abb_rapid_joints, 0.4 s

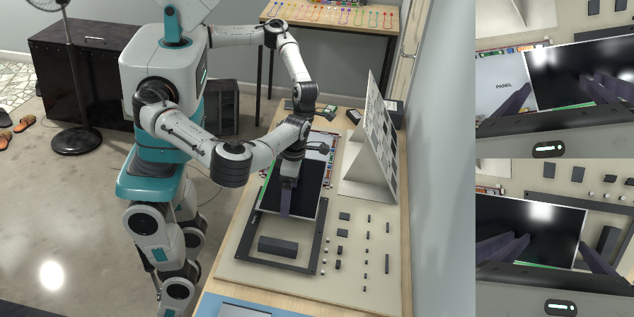R joints 89 46 -100 110 -93 77 -106, 428 -179 83, 1 6 -100, -17 -98 -6, 128. L joints 94 12 -106 87 -83 72 -117, 459 -2 84, -1 -7 -100, -17 -98 7, 128. Torso joints 394. Base. Camera 359 -1287 1003, -6 81 -58, 100 9 1
T_ROB_R: MoveAbsJ [89.5,46.4,-100.0,110.1,-92.8,77.1,-106.1], vmax, fine, tool0;
T_ROB_R: g_MoveTo 128.0;
T_ROB_L: MoveAbsJ [94.3,12.3,-105.8,86.7,-83.2,71.6,-117.4], vmax, fine, tool0;
T_ROB_L: g_MoveTo 128.0;
Set_torso [393.7];
Set_base [0.0,0.0,0.0];

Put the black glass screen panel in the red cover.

T_ROB_R: MoveAbsJ [92.4,31.0,-102.3,102.5,-89.9,74.7,-98.9], vmax, fine, tool0;
T_ROB_L: MoveAbsJ [96.5,24.8,-108.0,92.5,-82.3,71.0,-124.8], vmax, fine, tool0;
Set_torso [389.8];
